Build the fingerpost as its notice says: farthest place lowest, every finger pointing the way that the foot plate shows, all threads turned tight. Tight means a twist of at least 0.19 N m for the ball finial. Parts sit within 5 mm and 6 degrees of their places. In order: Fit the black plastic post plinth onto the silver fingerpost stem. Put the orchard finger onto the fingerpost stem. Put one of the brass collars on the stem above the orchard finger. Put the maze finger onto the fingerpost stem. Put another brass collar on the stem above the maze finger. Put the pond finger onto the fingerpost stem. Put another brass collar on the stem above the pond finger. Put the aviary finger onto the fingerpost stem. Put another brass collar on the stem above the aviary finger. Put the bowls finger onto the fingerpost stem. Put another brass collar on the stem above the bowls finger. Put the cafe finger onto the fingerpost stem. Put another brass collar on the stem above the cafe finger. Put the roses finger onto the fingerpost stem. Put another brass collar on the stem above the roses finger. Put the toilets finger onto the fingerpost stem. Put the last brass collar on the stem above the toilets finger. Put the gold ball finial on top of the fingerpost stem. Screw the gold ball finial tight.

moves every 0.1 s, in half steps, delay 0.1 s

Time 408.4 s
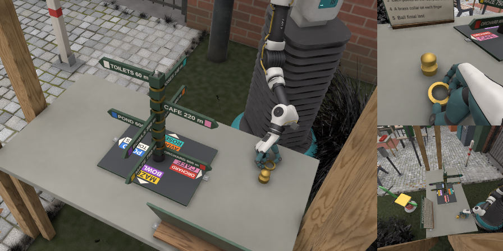C547 R595797473523583449409500460027t516518607i516576608m506543568r490540561l479539555e605749588

R484410501499502502500m500500497r500501497l500501498
R468402502
R453398499498502504500i502490497m500500497r500501498l500501498
R440398499500504504500
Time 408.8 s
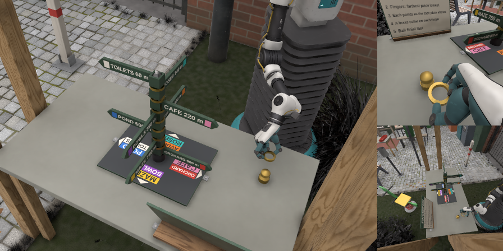C547 R589779473521583448408499461027t516518607i516576608m506543565r490541558l479541553e599748588

R434400498500506504500m500501498r500501498l500501498
R431398499500508504500
R435402501500510504500
R435400501500512504500m500501499r499502499
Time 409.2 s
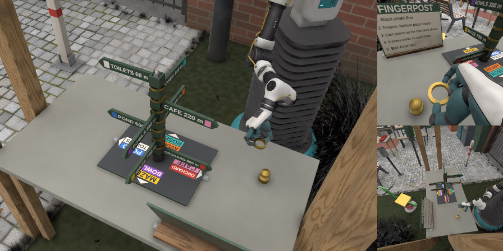C547 R575760473516583447406496465027t516518607i517576608m506544563r490542556l478542551e587744584

R437398500500514504500
R437398500503516504500
R437396500503518504500
R439396501503518504500
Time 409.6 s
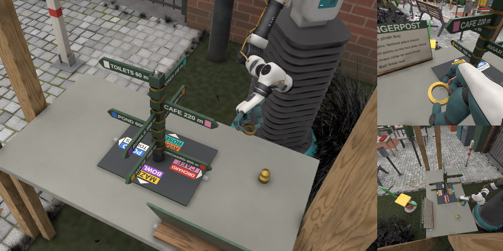C547 R562740472508584447403494476028t516518607i517576608m506545562r490543556l478542551e576736577

R439396501501516503500
R437398500502516501500
R436400499502514501500
R434400498502512501500
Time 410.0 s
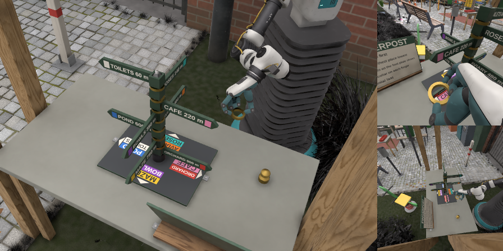C547 R550722472502585447401494485028t516518607i517576608m506545562r490543556l478542551e570728571

R434402498502510501500
R429402498500508500500
R427406499498508499500
R423408502498508499500
